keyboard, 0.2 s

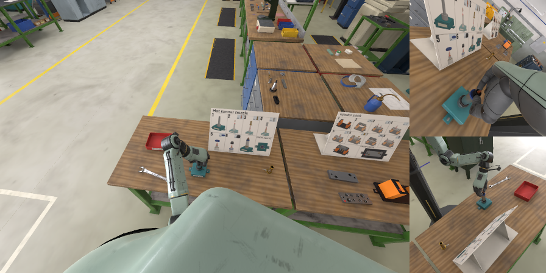R -33 805 443, 0 100 0, 100 0 10, 6, tips 22 36 128, 24 71 130, 8 52 88, -13 48 78. Base. Head -62 52. Camera 926, 0 79 62, 100 0 0

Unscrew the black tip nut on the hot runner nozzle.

> x6 thumb -1 1 0 index 0 -2 -1 middle 0 0 -1 ring 0 0 -1
